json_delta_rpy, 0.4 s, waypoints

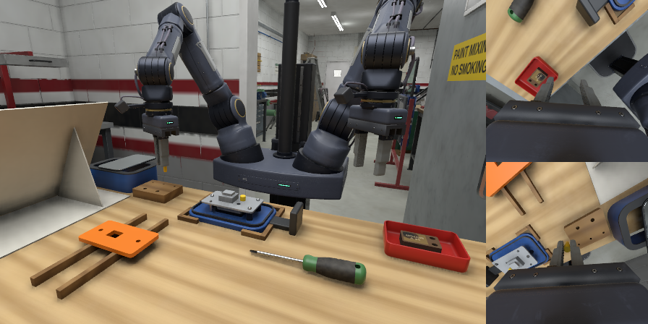R 435 -202 999, 0 0 -100, -41 -91 0, 12. L 367 290 1032, 0 0 -100, -76 -65 0, 52. Base. Camera 982 274 1198, -88 -39 -28, -41 91 1

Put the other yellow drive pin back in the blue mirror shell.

{"right": {"position": {"x": 4.0, "y": 102.6, "z": 0.5}, "rotation": {"roll": -0.1, "pitch": 0.2, "yaw": 33.1}, "grip": 0.00}, "left": {"position": {"x": 0.0, "y": 0.3, "z": -0.1}}, "base": {"forward": -0.1, "left": 0.0, "turn_left": 0.0}}
